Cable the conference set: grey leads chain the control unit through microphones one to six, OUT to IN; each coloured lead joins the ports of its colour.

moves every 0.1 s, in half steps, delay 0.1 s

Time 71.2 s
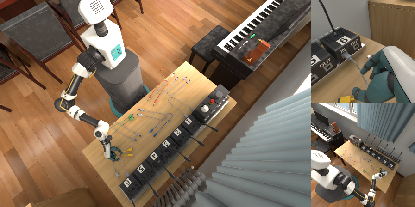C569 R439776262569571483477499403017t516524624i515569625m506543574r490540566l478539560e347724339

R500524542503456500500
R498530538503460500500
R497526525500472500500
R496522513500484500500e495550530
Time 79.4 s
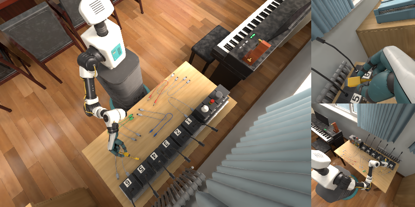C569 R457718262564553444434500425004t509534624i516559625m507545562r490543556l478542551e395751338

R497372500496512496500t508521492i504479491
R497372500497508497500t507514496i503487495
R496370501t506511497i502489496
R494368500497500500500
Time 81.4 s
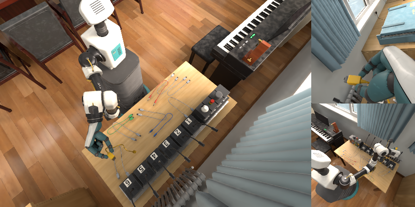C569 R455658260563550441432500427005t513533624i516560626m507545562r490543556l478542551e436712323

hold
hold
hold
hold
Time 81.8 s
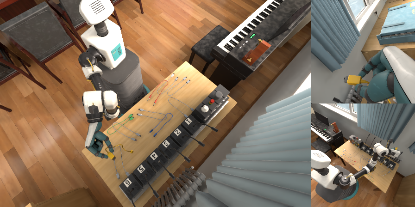C569 R455658260563550441432500427005t513533624i516560626m507545562r490543556l478542551e436712323

hold
hold
hold
hold
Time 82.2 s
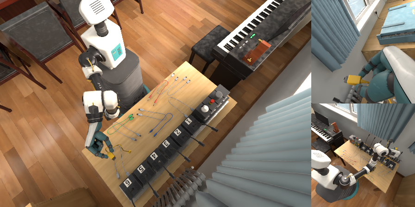C569 R455658260563550441432500427005t513533624i516560626m507545562r490543556l478542551e436712323

hold
B500502500
B501507500
B502514500
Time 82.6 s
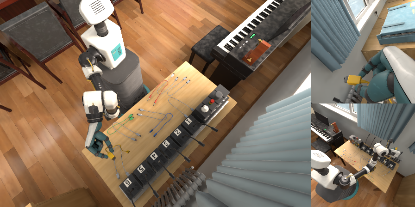C569 R455658260563550441432500427005t513533624i516560626m507545562r490543556l478542551e437712323

B503522500
B503530501
B504537501
B505543501
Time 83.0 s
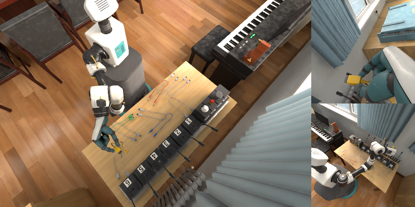C569 R464658269563550441432500427005t513533624i516560626m507545562r490543556l478542551e445712332

B506548500
B506554500
B507559501
B508564501
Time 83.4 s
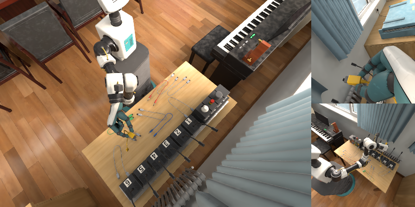C569 R478658285563550441432500427005t513533624i516560626m507545562r490543556l478542551e460712348

B508568501
B508572501
B509574501
B509574501
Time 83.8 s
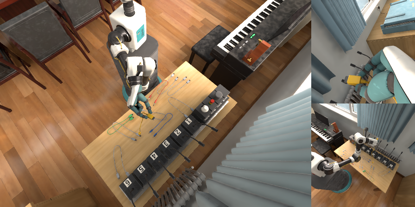C569 R499658308564550441432500427005t513533624i516560626m507545562r490543556l478542551e480712370

B509576501
B509575501
B509575501
B509574501
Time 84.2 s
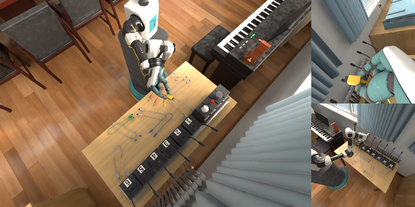C569 R520658330564550441432500426005t513533624i516560626m507545562r490543556l478542551e501712393

B508571501
B508568501
B507565501
B507561500
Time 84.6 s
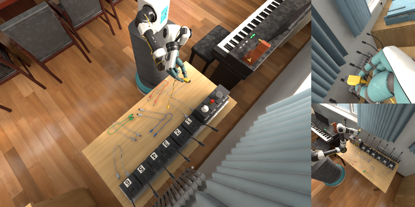C569 R541658352564550441432500426005t513533624i516560626m507545562r490543556l478542551e520712414

B507557500
B506551501
B505544501
B504538500
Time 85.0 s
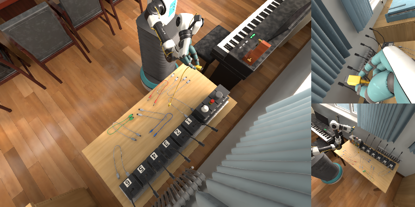C569 R556658368564550441433499426005t513533624i516560626m507545562r490543556l478542551e535712430

B504531500
R497496503500498500500 B503524501
B502517501
B501510500
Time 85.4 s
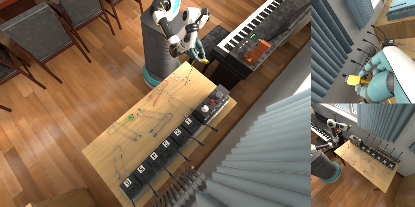C569 R563658376564550442433500426005t513533624i516560626m507545562r490543556l478542551e542712438

hold
hold
hold
hold
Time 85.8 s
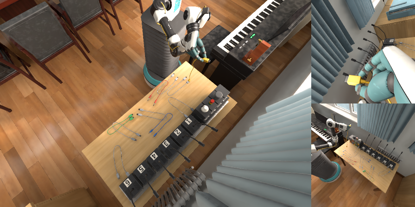C569 R563658376564550442433500426005t513533624i516560626m507545562r490543556l478542551e542712439

hold
hold
hold
R497496503
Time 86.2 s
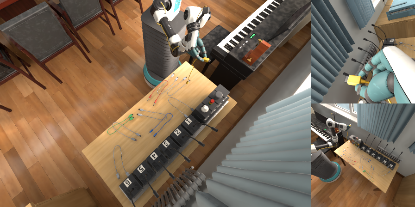C569 R563658377564550442433500426005t513533624i516560626m507545562r490543556l478542551e543712439

hold
hold
hold
hold
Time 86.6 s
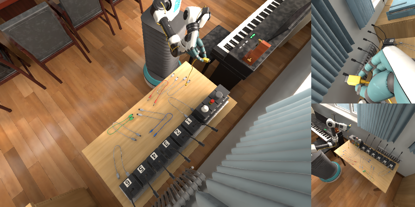C569 R563658377564550442433500426005t513533624i516560626m507545562r490543556l478542551e543712439

hold
R512504510500502500500
R528512518500504500500
R557528534500508500500
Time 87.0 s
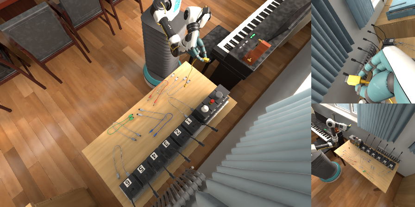C569 R565659378564550441432500426005t513533624i516560626m507545562r490543556l478542551e545713440

R580540548500510500500
R596550557500512500500t502513496i502487495
R601554559501514499500t502511497i502488496
R599558557501514499500
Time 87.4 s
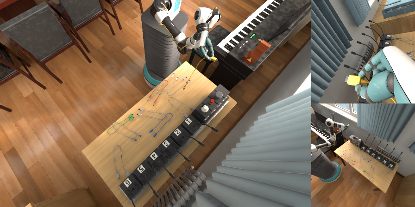C569 R581668387559550437427500432005t512533624i516560625m507545562r490543556l478542551e561721456

R594564554500512500500i501489496
R585576549501510501500
R573590541504510502500
R552606528506508503500
